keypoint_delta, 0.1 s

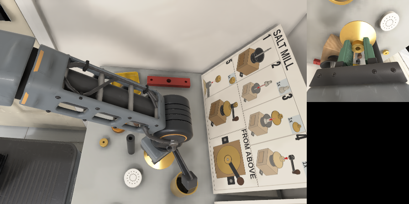R 61 513 147, 1 100 0, -79 1 -62, 26. Camera 1380, 7 87 49, 100 -8 0

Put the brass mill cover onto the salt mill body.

R507450514478500484517500517
